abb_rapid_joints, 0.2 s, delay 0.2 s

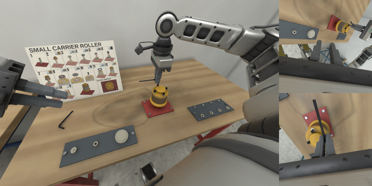R joints 102 63 -89 115 100 -98 -21, 388 -267 164, 0 0 -100, 96 -29 0, 4. L joints 98 60 -80 123 122 -61 -118, 353 78 239, 1 -71 -71, 0 -71 71, 23. Torso joints 365. Base. Camera 113 -37 421, 64 -32 -70, -45 -89 0
T_ROB_R: MoveAbsJ [101.6,63.4,-89.0,114.8,99.6,-98.1,-20.9], vmax, fine, tool0;
T_ROB_R: g_MoveTo 4.3;
T_ROB_L: MoveAbsJ [98.2,60.2,-80.4,123.2,122.4,-60.9,-118.1], vmax, fine, tool0;
T_ROB_L: g_MoveTo 22.5;
Set_torso [364.8];
Set_base [0.0,0.0,0.0];

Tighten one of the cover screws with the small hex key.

T_ROB_R: MoveAbsJ [99.8,64.6,-86.8,116.5,99.2,-98.9,-75.3], vmax, fine, tool0;
T_ROB_R: g_MoveTo 0.0;
T_ROB_L: MoveAbsJ [98.1,60.3,-80.5,123.3,122.3,-60.8,-118.2], vmax, fine, tool0;
Set_torso [365.8];
